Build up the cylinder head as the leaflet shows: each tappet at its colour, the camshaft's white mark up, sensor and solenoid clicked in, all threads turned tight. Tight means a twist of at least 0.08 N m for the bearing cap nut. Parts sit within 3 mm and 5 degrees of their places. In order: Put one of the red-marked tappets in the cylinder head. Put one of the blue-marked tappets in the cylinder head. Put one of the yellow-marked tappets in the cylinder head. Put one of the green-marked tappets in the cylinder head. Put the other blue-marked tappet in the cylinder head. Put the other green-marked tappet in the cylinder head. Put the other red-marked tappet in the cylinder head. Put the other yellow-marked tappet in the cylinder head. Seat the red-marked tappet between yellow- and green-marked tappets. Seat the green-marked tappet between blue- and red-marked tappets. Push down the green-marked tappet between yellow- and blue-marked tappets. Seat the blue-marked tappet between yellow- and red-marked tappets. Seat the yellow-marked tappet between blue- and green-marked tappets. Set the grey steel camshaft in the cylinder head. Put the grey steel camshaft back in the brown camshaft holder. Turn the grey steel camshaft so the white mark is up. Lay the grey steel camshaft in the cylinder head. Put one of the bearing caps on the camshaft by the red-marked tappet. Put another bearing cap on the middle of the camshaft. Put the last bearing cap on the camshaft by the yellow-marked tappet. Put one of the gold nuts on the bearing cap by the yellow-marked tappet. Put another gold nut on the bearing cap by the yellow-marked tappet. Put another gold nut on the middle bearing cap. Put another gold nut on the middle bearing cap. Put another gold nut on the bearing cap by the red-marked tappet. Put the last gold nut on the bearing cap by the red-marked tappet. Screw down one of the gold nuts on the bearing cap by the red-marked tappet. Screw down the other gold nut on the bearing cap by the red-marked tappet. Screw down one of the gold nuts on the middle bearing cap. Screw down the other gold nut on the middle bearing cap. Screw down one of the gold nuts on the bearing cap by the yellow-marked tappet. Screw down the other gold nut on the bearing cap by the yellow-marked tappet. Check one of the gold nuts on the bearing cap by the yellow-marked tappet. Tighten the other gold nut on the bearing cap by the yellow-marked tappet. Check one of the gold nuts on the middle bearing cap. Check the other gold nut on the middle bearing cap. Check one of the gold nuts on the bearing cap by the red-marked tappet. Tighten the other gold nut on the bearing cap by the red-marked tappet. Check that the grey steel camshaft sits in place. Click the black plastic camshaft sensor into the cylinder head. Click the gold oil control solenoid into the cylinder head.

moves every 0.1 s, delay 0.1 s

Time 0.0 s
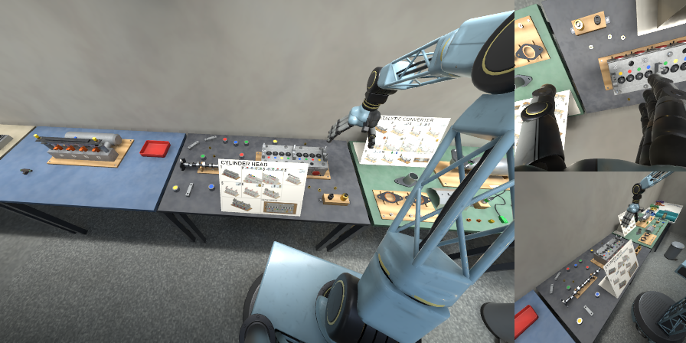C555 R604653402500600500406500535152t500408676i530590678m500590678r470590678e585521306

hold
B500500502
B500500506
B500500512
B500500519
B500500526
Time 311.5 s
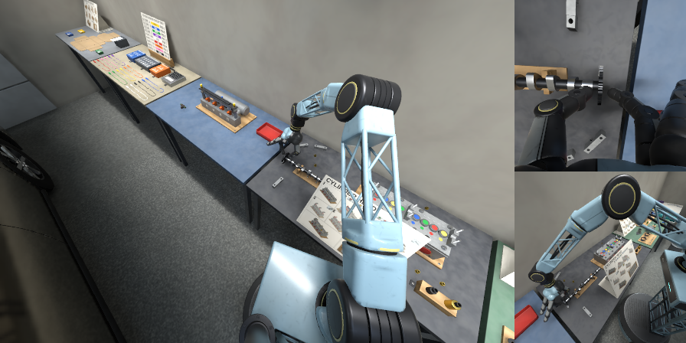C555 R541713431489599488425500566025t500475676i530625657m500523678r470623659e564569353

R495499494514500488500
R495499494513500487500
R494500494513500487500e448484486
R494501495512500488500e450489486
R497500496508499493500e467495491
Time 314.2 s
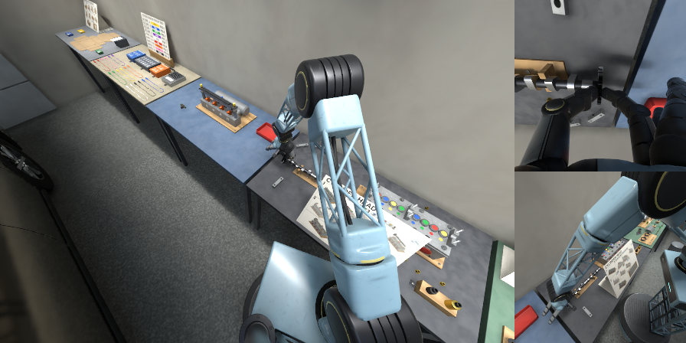C555 R538713428517597520425500566001t500486675i530614665m500510677r470612667e533554343

Ri500492505r500492505
Ri500492505r500493504
Ri500492505r500494503
hold
R501499500i500497501r500495502
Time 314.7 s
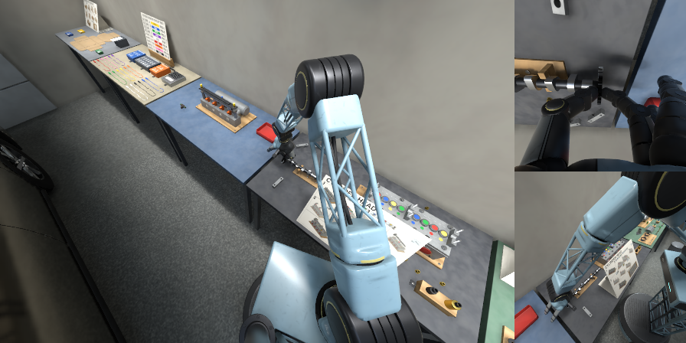C555 R538713428517597520425500566001t500486675i530603673m500510677r470602673e533554343

Rr500495502
Ri500499500r500495502
Ri500497501
Ri500496502
R502499501497500502500
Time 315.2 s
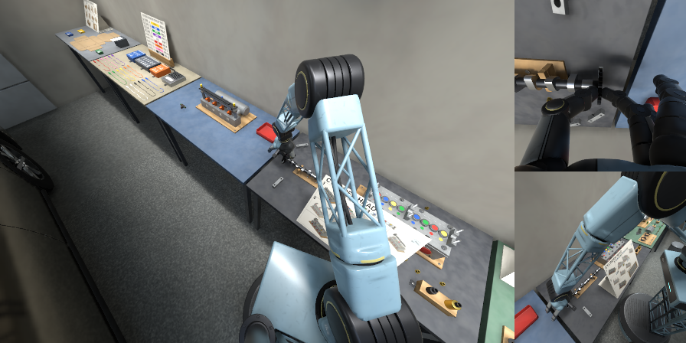C555 R539713428517597520425500566001t500486675i530597675m500510677r470595676e534554343

R504498503492500507500e534505509
R505498505488500511500e547511513
R506498506487500512500
R506499506486500512500
R506499506486501513500
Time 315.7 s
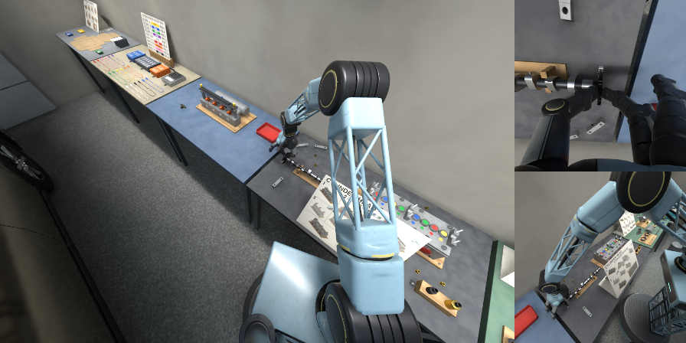C555 R540712429503600502425501566001t500486675i530595676m500510677r470595676e550558348

R506500506487501513500
R506501506487500513500
R505501506487500512500
R506502506487500512500
R505502506486500513500
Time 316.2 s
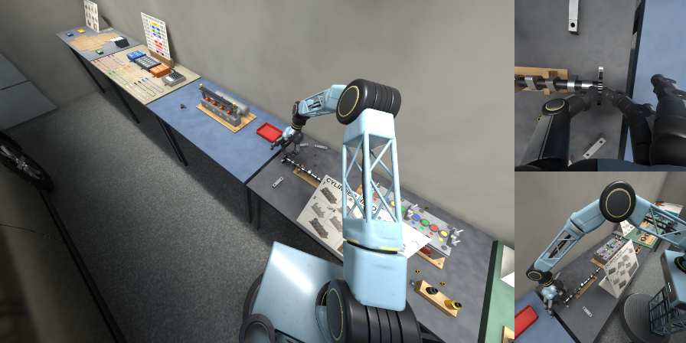C555 R542712432481596478425500566001t500486675i530595676m500510677r470595676e569574355

R505503506486500513500
R505503504490500510500
R502501502495501505500
Rt500506498m500490496
Rt500499500m500499500
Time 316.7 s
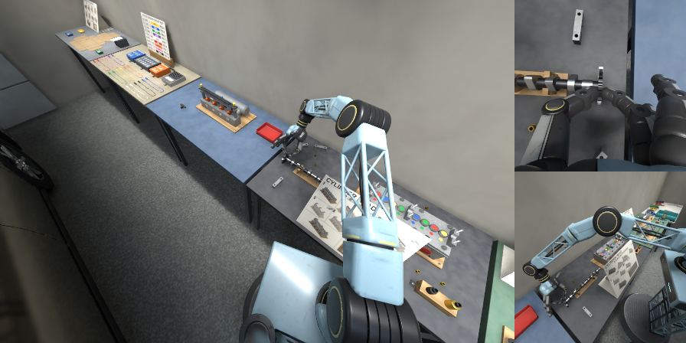C555 R543713433466586462425500566001t500486675i530595676m500510677r470595676e577594360

Rm500501500
Rt500499500
Rm500500499
Rt500499500m500501500
Rt500495500i500502499m500505500r500502499
Rt500490500i500515492m500511500r500515492
Ri500517491r500517491
